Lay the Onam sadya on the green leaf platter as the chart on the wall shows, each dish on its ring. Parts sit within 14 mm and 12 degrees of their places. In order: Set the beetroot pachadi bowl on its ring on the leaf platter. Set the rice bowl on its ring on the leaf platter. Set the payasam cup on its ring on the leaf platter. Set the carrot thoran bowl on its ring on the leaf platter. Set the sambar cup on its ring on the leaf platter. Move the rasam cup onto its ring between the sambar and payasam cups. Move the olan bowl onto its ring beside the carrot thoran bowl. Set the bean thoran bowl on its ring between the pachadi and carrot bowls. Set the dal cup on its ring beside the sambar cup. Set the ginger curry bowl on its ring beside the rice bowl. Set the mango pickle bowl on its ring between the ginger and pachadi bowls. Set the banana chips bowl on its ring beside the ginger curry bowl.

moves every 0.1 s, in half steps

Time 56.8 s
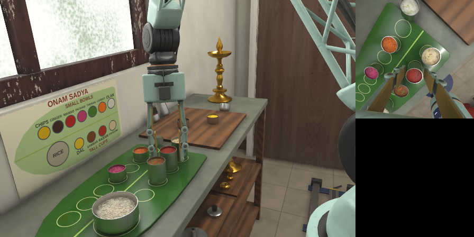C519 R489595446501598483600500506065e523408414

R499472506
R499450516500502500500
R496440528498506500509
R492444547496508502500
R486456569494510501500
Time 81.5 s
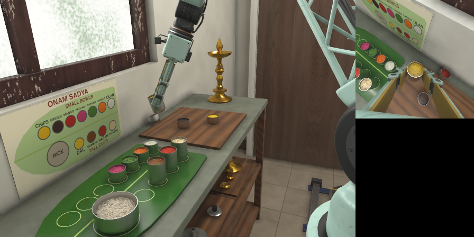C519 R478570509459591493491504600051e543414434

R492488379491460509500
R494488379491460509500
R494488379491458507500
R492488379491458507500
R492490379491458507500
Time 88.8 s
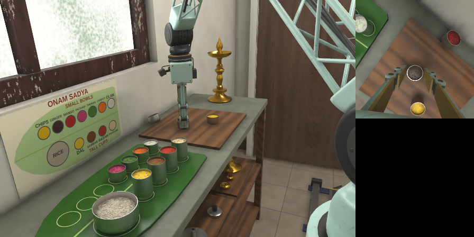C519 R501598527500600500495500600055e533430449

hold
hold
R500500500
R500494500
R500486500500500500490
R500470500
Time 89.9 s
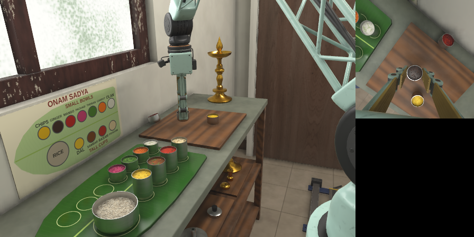C519 R501589526500600500495500600050e535425445

hold
hold
hold
R498486498
R495472492
R485454469
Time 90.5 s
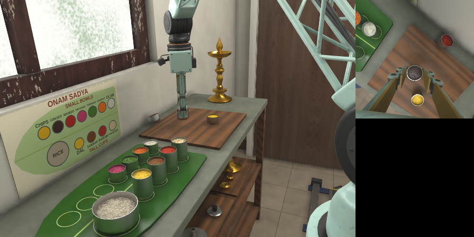C519 R501586526500600500495500600050e535424443

R471448445
R458450422
R450464409
R446478401496498500500
R444482399
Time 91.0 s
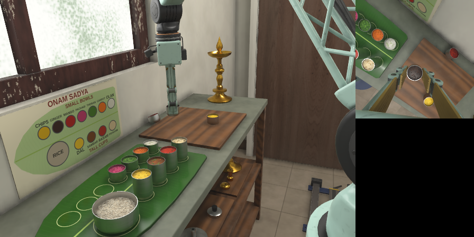C519 R491576506500600502495498600050e532413427

R446488401
R446492399
R445494397
R443494397
R444494399
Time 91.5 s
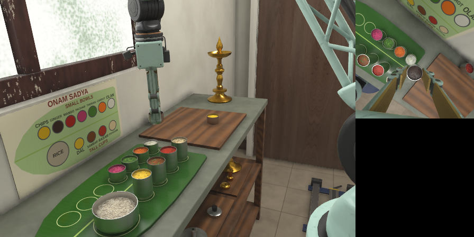C519 R477574481501600502494498600050e525406412

R444494399
R444496399
R444496399
R445498397
R443498397
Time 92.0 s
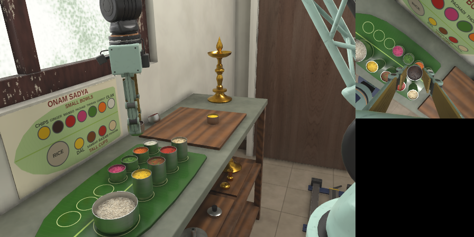C519 R463573455501600502494498600050e519401397

R442502399
R444508399
R444512399
R444516399
R444524401
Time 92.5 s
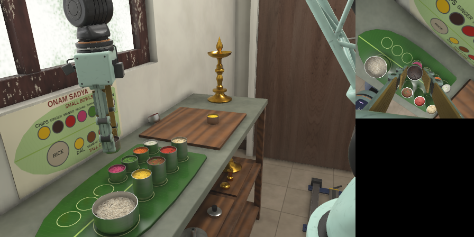C519 R449574429501600502494498600050e512400384

R448534403
R451548412
R456558424
R467566445
R481568464
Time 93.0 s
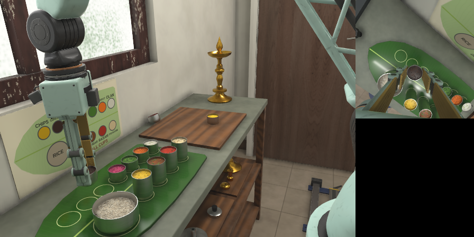C519 R437587408501600502494499600050e498405378

R491562483
R497550494
R498534500
R500522500
R500510500500498500500
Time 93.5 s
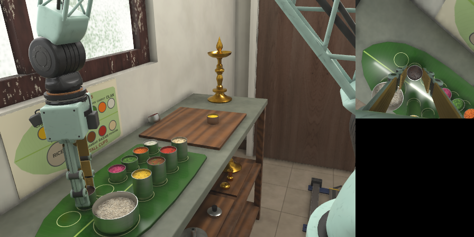C519 R436598406500600500494500600050e490411381

R500506500500498500514
hold
hold
hold
hold
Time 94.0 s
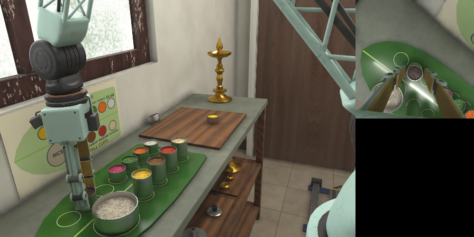C519 R436599406500600500493500600065e489412381

hold
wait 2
R500486500
R502470502
R505446514500504502500
R507432531502506504500
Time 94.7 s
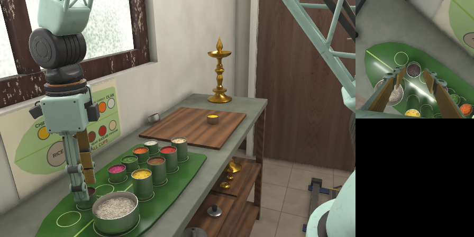C519 R437591408499600500495500600065e494409380

R517430558502508504500
R523440580502508504509
R528456601500508504500
R531466605500510504500
R531478609502512504500
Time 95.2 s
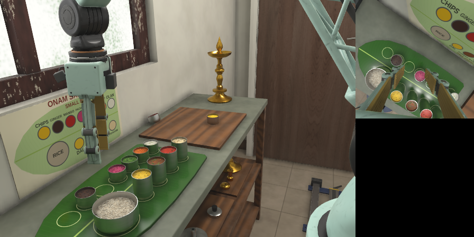C519 R443578430494600500503500600074e508402386

R533484609503512506500
R533488611505512506500
R533492611505512506500
R533496611505512506500
R533500611505514506500
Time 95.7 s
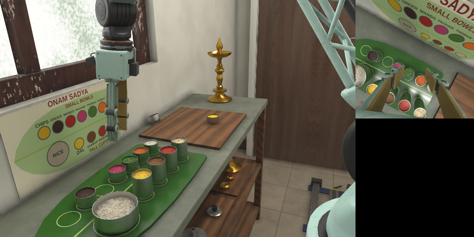C519 R451576458488599502513500599074e517403399

R531500611505514506500
R533500611505514506500
R533500611505514506500
R533502611505514506500
R533502611505514506500
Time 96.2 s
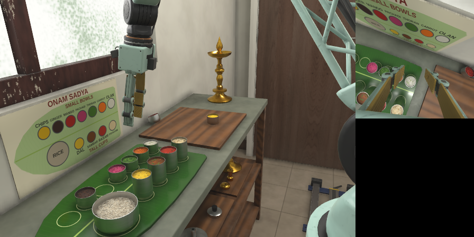C519 R459575487482598504525500597074e523408414

R533500609505514506500
R531502611505512506500
R531502611505512506500
R533502611505512506500
R533502611505514508500
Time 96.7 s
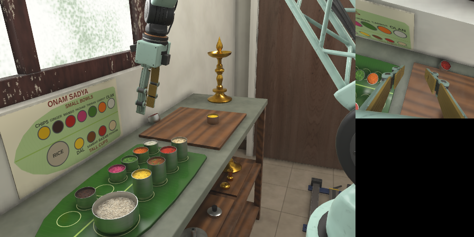C519 R468575515477597508535501594074e529415428

R531504611505512506500
R531508611505512506500
R525516609505510506500
R521522602505510506500
R511534583506508504500
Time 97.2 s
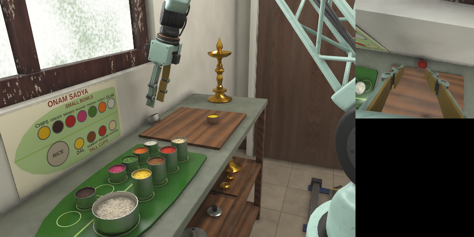C519 R474578542473596511543502590074e534425444

R505538561506506503500
R499534536
R496526518
R496514506504502500500
hold
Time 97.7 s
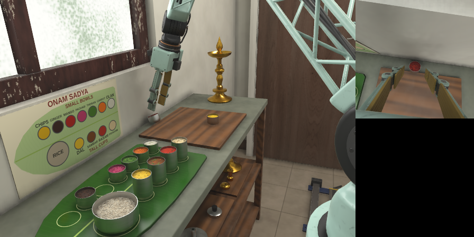C519 R474585549472595513545501589074e533432451

hold
hold
R496510502
R492522503
R487542507
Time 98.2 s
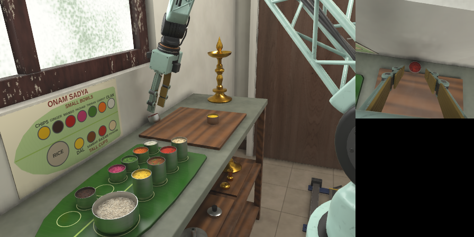C519 R473588549472595514545500589074e532433452

R485552507
R485552507
R488542505502500500491
R492528505
R494516501
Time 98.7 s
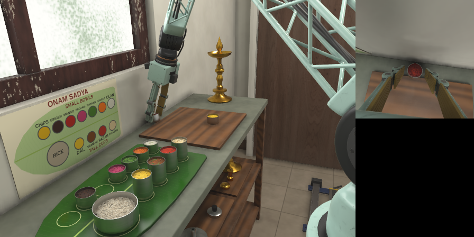C519 R470598551473595514545500589069e529440457

hold
R500502500
hold
R500502500500500500478
hold
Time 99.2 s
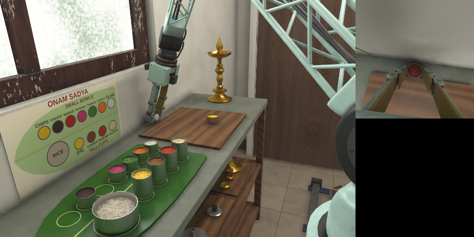C519 R470599551472595514545500589051e528441457

hold
hold
R500498500
R500492500
R500482500
R500464500
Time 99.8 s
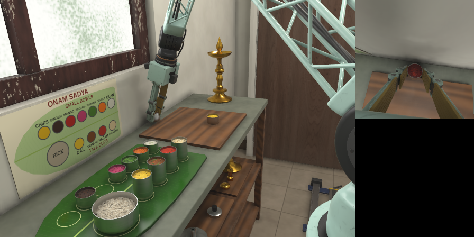C519 R470597551472595514545500589050e528440456

R500452500
R500454500
R500468500
R500486500
hold
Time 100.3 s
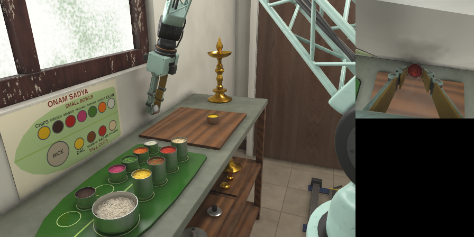C519 R470589550473595514545500589050e530435453

hold
hold
R498486498500498502500
R497472490500494502500
R495454467498488504500
R489448443498482504500
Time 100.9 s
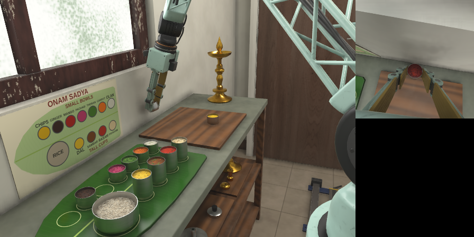C519 R469584548471595513541500591050e531432450

R483452416497476506500
R479462398496470506500
R477476392493466507500
R477484390491464507500
R477490390493462509500
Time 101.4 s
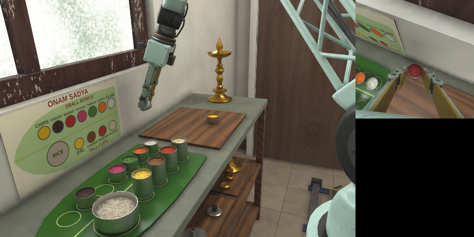C519 R464575523464593504517503599050e533420438

R477492390493462509500
R477494390491462509500
R477496392491460509500
R479496396493460509500
R480494400493460509500
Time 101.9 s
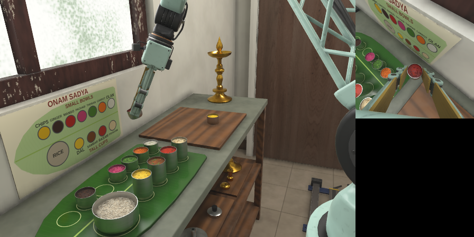C519 R459573496458590488484505599050e533414430

R479496398493460509500
R479496398493460509500
R479498398493460509500
R481500398493460507500
R479506396493460507500
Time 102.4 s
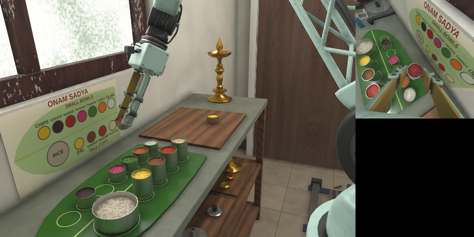C519 R454572469458586471451505587050e529412425

R479506394493462509500
R479512392493462509500
R479516392493462509500
R477528392493462507500
R479536394493464507500
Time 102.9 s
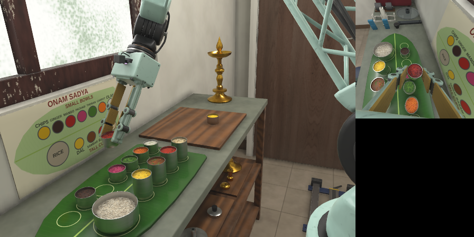C519 R448576442464582456425503566050e520413420

R482548404493468507500
R485558420495472508500
R489568443496478506500
R493568463496482504500
R497558484498488504500
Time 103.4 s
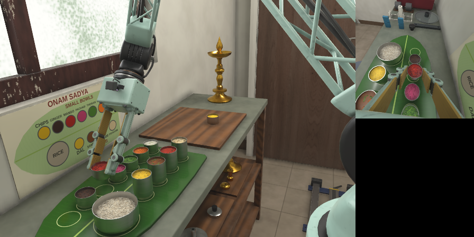C519 R445591423472579446412501547050e507422424

R499548494500494502500
R500532500
R500520500
R500510500
R500506500502500500514
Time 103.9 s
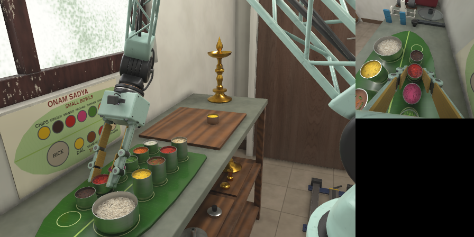C519 R444599423472579445410500545050e503427428

hold
hold
hold
hold
hold
R502486502
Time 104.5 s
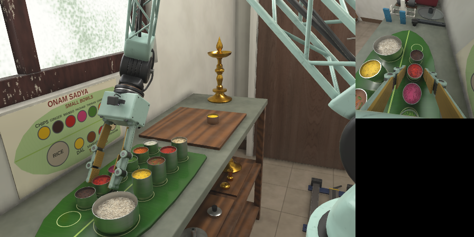C519 R444599423472579445410500544065e503427428

R503470506
R514444521502502498500
R525430538506502497500
R543428558508504495500
R556442573509504493509
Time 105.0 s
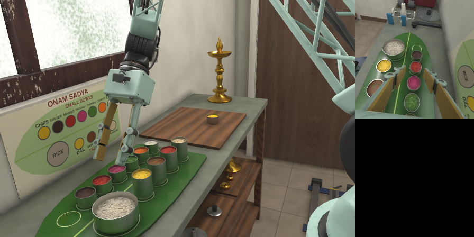C519 R451584432473582450412499547065e513418422

R567458584509504491500
R571468588511504491500
R571478590511504489500
R572484592513506489500
R572490592515506489500
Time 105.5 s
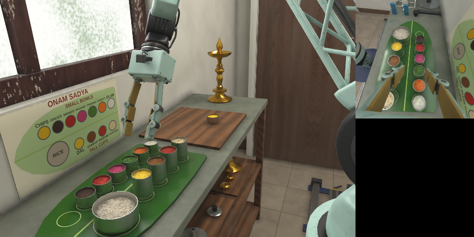C519 R469577455476588459414501551074e527412424

R576494593515506487500
R574498593515506487500
R572500592515506487500
R574502593517506487500
R572504594517506485500
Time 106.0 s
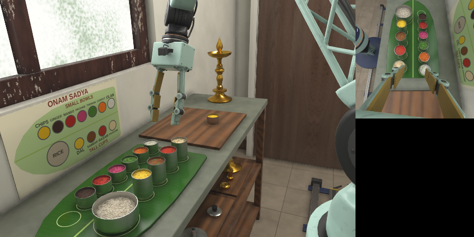C519 R488576479482594471418502556074e537411428

R574504593517506485500
R576502595517506485500
R576504593517506487500
R574504593517506487500
R574504593517506487500
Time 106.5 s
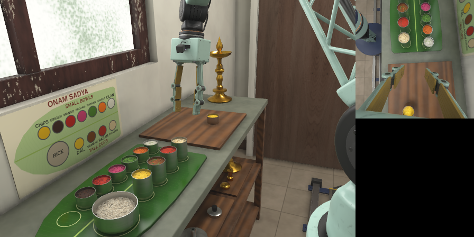C519 R507576502489598483421502561074e544413434

R574502595517506487500
R574504595517506487500
R574508595517506489500
R573516590515506489500
R569524586513504491500
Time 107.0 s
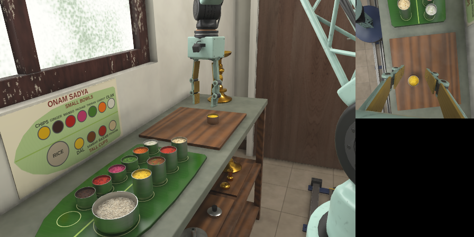C519 R526577526496600494425501566074e551417441

R554536571511504491500
R540542550511502493500
R522538528
R511530511506500497500
R502518504
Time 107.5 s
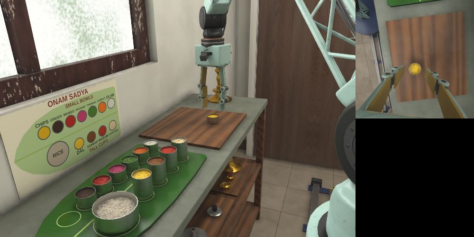C519 R533586535499600499425500567074e554424449

hold
hold
hold
R500510500
R500520500
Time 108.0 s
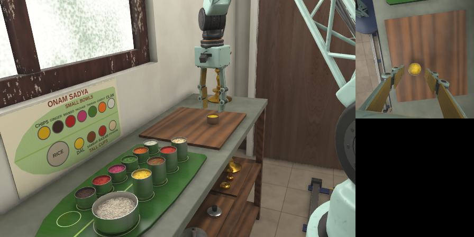C519 R533587535500600500425500566074e553424449

R500534500
R500542500
R500542500
R500536500500502500490
R500522498
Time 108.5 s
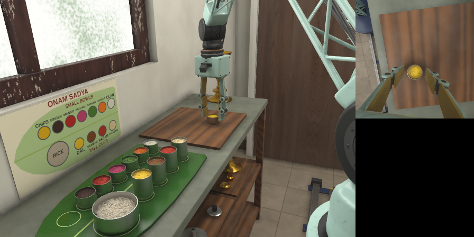C519 R533596535500600500426500567074e552428454

R500514500
R500506500
hold
R500500500500500500479
hold
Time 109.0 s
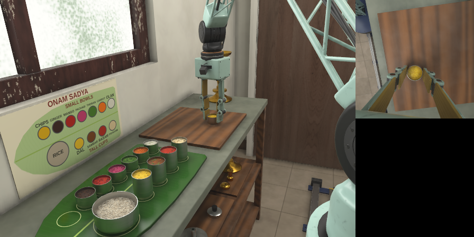C519 R533598535500600500426500567051e552429454

hold
hold
hold
R500494500
R500484500
R500470500
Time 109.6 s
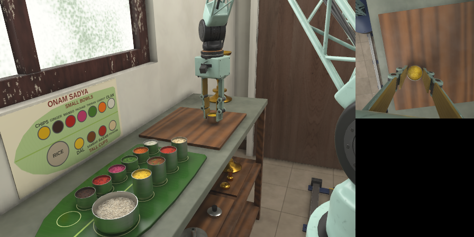C519 R533596535500600500426500567051e552429454

R500460500
R500464500
R500472500
R500488500
hold
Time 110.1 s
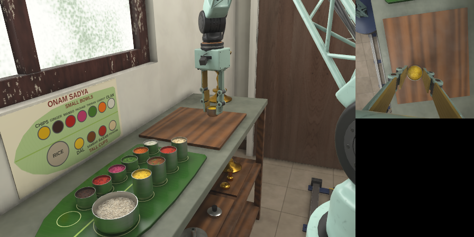C519 R533589535500600500426500567051e553425450

R500500500
hold
R500496500
R498486498
R493472489
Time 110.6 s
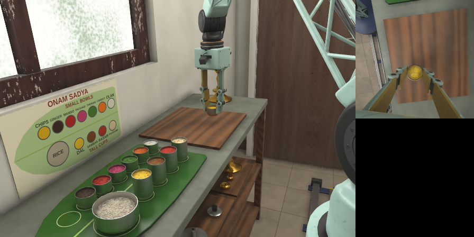C519 R533587535500600500426500567051e553424450

R478456470
R462448449
R446452427
R437464414
R432478408
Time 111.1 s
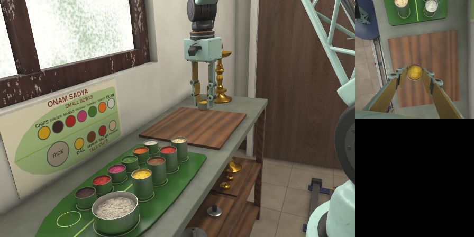C519 R521577519500600502426499567051e549414436

R432484406496498500500
R430490404
R432494406
R430496406
R430496406
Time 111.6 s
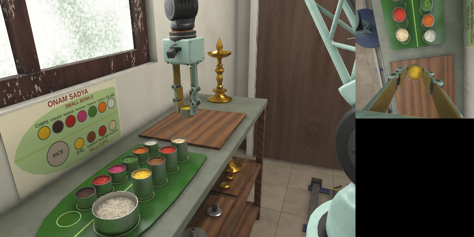C519 R503575495501600501425500567051e540406421

R430494404
R430494404
R430494404
R430496406
R430496406
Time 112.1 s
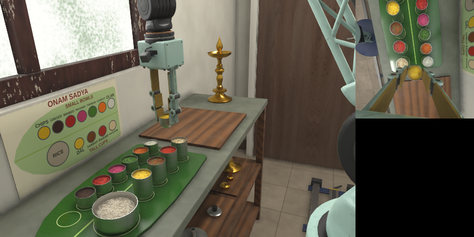C519 R486573470501600502425500567051e532401407

R430496404
R430496404
R430496406
R430496406
R430498406
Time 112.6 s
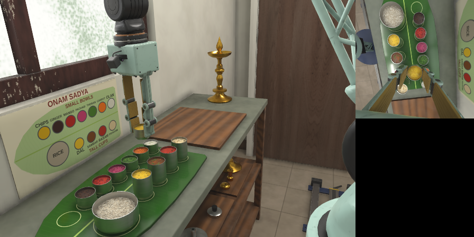C519 R468572446501600502425500567051e524398393

R430500404
R430502404
R430506406
R428508406496498504500
R428512406
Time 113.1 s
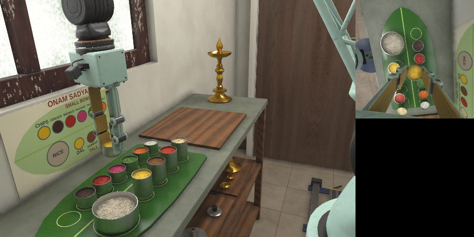C519 R451573421501600502425500566051e515397381

R430516406
R430526408
R431534410
R437546416
R446556425
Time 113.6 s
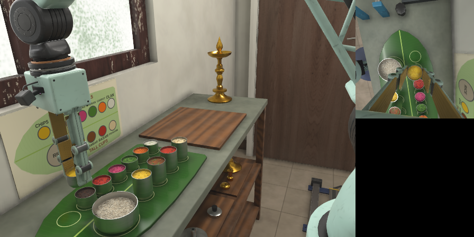C519 R434581399501600501425500566051e501402372

R459566444
R473568464
R486562481
R493552491
R498534500
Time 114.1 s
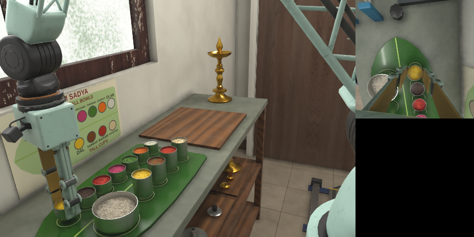C519 R429597391500600500425500566051e487410371

R500522502
R500510502
R498508500500500500514
hold
hold
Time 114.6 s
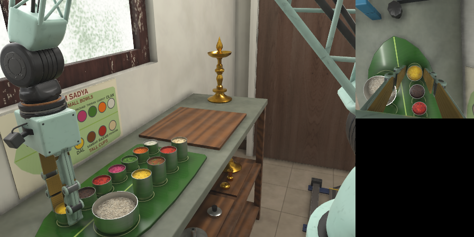C519 R429599392500600500425500566065e485412372

hold
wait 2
R502488500
R502474500
R510448499
R520430500500500500540
